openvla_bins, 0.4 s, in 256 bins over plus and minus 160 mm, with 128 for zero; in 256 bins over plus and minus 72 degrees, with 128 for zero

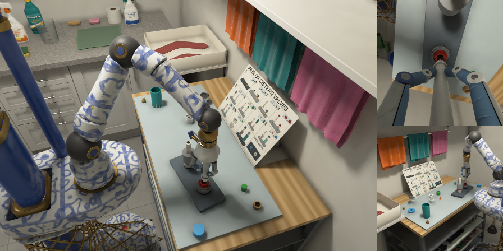R 62 165 996, 0 72 69, 99 -8 9, 17, tips 0 -15 146, 15 9 146, -15 9 146. Base. Camera 1815, 0 -72 -70

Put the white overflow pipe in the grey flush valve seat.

126 132 135 128 128 128 4 128 128 128 128 128 128 128 128 128 128 128 128
